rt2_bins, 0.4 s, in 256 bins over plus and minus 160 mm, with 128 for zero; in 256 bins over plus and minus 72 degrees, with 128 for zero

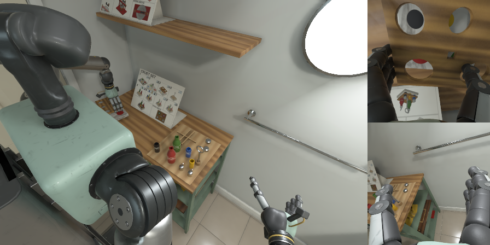R 409 -462 301, 91 35 -21, 30 -92 -25, 126, tips 0 -75 145, 23 74 147, 0 74 147, -23 74 147. L 451 605 90, 0 0 -100, 18 98 0, 115, tips 0 67 146, 23 -66 147, 0 -66 147, -23 -66 147. Base. Camera 4 -382 851, 58 45 -68, 64 -76 4

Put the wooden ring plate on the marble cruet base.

0 128 128 128 128 128 128 0 128 128 128 128 128 128 128 128 128 128 128 128 129 126 125 128 128 129 51 128 128 128 128 128 128 128 128 128 128 128 128 128 128 128
